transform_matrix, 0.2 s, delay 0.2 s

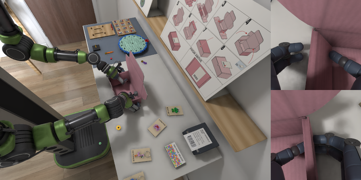R 490 -107 14, 63 -4 -77, 0 -100 5, 4, tips 0 -19 128, 12 2 127, -12 2 129. L 478 106 26, 71 5 -70, 8 -100 0, 47, tips 0 33 130, 12 -31 131, -12 -31 131. Base. Camera 346 -415 723, 20 49 -85, 95 -32 3
right matrix: 0.773 -0.001 0.634 0.490 0.032 -0.999 -0.040 -0.107 0.633 0.051 -0.772 0.014; gripper: 0.004; thumb: 0.000 -0.019 0.128; index: 0.012 0.002 0.127; middle: -0.012 0.002 0.129
left matrix: 0.702 0.077 0.708 0.478 0.057 -0.997 0.051 0.106 0.710 0.005 -0.704 0.026; gripper: 0.047; thumb: 0.000 0.033 0.130; index: 0.012 -0.031 0.131; middle: -0.012 -0.031 0.131
base: 0.000 0.000 0.000

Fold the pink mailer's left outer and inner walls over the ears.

right matrix: 0.773 -0.003 0.634 0.490 0.029 -0.999 -0.040 -0.107 0.634 0.049 -0.772 0.013; gripper: 0.000; thumb: 0.000 -0.006 0.121; index: 0.012 -0.011 0.117; middle: -0.012 -0.010 0.121
left matrix: 0.764 0.081 0.641 0.477 0.004 -0.993 0.121 0.108 0.646 -0.089 -0.758 0.018; gripper: 0.040; thumb: 0.000 0.034 0.130; index: 0.012 -0.023 0.131; middle: -0.012 -0.023 0.131
